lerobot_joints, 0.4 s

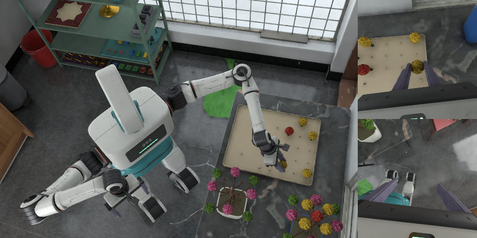R joints 147 50 -107 118 -45 98 -113, 300 -199 329, 0 0 -100, 0 -100 0, 128. L joints 108 65 -118 100 -110 69 -103, 538 438 86, 34 25 -91, 60 -80 1, 40. Torso joints 247. Base. Camera 865 -186 1671, -46 23 -85, 63 76 -14
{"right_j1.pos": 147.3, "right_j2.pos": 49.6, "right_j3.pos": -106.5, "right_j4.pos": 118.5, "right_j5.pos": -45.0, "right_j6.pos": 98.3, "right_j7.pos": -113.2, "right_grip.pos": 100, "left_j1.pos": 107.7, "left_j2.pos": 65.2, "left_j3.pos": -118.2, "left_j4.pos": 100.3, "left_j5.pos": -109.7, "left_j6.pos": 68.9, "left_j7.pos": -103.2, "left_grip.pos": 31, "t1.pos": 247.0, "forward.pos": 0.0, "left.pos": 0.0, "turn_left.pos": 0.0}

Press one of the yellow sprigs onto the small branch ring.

{"right_j1.pos": 147.3, "right_j2.pos": 49.6, "right_j3.pos": -106.5, "right_j4.pos": 118.5, "right_j5.pos": -45.0, "right_j6.pos": 98.3, "right_j7.pos": -113.2, "right_grip.pos": 100, "left_j1.pos": 116.8, "left_j2.pos": 60.7, "left_j3.pos": -114.4, "left_j4.pos": 104.6, "left_j5.pos": -102.4, "left_j6.pos": 80.6, "left_j7.pos": -100.2, "left_grip.pos": 23, "t1.pos": 247.2, "forward.pos": -0.2, "left.pos": 0.0, "turn_left.pos": 0.0}
